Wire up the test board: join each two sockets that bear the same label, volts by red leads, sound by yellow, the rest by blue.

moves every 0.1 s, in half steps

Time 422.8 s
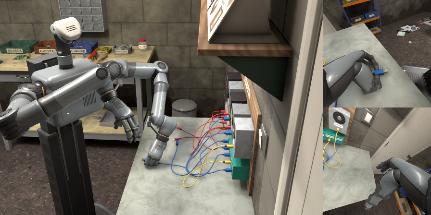C527 R464671527500600500574500433096t517487622i529606623m506607625r482607621e373642494 L479756593464591519518486597001t517467607i525443609m506456573r487460564e492669686

Lt503483493i499515491m500500497r500500497
Lt502488495i499511493m500500497r500500497
Lt501491496i499509495m500500497r500500497
Lm500500497r500500497
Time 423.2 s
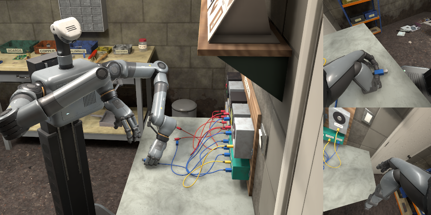C527 R464671527500600500574500433096t517487622i529606623m506607625r482607621e373642494 L479755593464591519518486597001t517467607i525443609m506456569r487460561e492669686

Lm500500497r500500497
L500500500
Lm500500497r500499498
hold
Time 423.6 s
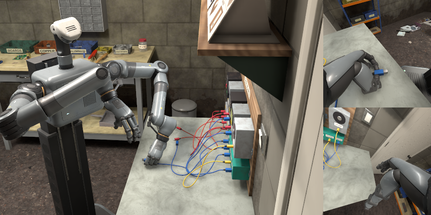C527 R464671527500600500574500433096t517487622i529606623m506607625r482607621e373642494 L479755593464591519518486597001t516467607i525443609m506456566r487459558e492669686

hold
Lm500499498r500499499
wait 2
L498502500
hold
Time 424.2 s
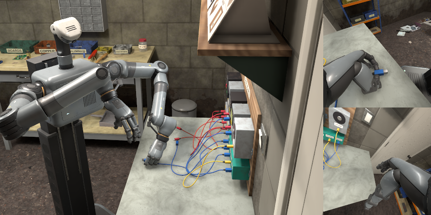C527 R464671527500600500574500433096t517487622i529606623m506607625r482607621e373642494 L479755593464591519518486597001t516467607i525443609m506455564r487458557e492669686

Lt502489496i499510494r500499500
Lt503487495i499512493
L500498500t503484493i499515491
L500474500t504482491i499517489
